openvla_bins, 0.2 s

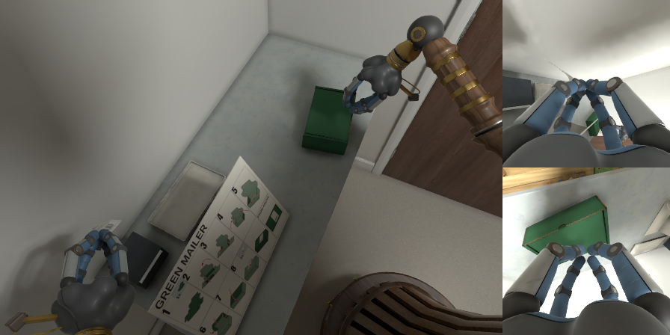R 325 -204 1020, -39 47 79, -91 -6 -41, 13, tips 0 -16 179, 17 0 179, 0 16 179, -16 0 179. L -305 146 635, -27 -69 67, -42 -54 -73, 9, tips 0 11 178, 10 -2 180, 2 -17 180, -12 -1 179. Base. Camera 972, -7 -50 -86

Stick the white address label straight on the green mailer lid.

129 127 129 128 128 128 17 128 128 128 128 128 128 128 128 128 128 128 128 129 126 128 128 128 128 0 128 128 128 128 128 128 128 128 128 128 128 128 141 98 132
